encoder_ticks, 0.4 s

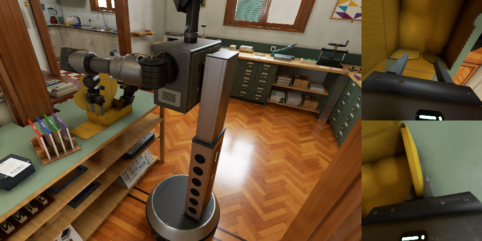R joints 74 9 -103 82 -63 -37 157, 587 -65 818, 44 1 -90, 2 -100 0, 10. L joints 91 14 -114 77 -67 6 65, 580 159 883, 0 0 -100, -100 -3 0, 66. Torso joints 774. Base. Camera -362 818 1479, 40 -76 -52, -87 -49 5
2895,2154,878,2984,1334,1623,3835,10,3084,2213,745,2919,1290,2122,2785,66,774,0,0,2048

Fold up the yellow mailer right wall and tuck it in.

2899,2172,869,3014,1345,1596,3840,9,3108,2280,795,3011,1237,2100,3136,49,774,0,0,2048
